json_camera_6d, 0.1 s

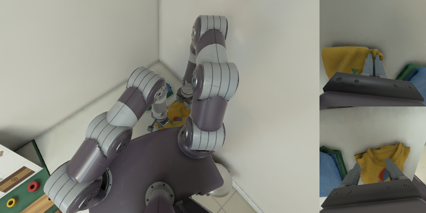R 144 -20 883, 0 44 90, 72 62 -31, 72. L 4 101 880, 1 42 91, -71 -64 30, 7. Base. Camera 871, 0 -43 -90
{"right": {"position": [0.144, -0.020, 0.883], "rotation": [0.693, -0.646, 0.319, 0.721, 0.621, -0.308], "gripper": 0.072}, "left": {"position": [0.004, 0.101, 0.880], "rotation": [-0.706, 0.647, -0.288, -0.708, -0.639, 0.300], "gripper": 0.007}, "base": [0.000, 0.000, 0.000]}

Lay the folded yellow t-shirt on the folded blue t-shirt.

{"right": {"position": [0.127, -0.023, 0.899], "rotation": [0.687, -0.648, 0.329, 0.726, 0.601, -0.333], "gripper": 0.072}, "left": {"position": [0.003, 0.101, 0.880], "rotation": [-0.706, 0.646, -0.289, -0.708, -0.639, 0.300], "gripper": 0.007}, "base": [0.000, 0.000, 0.000]}
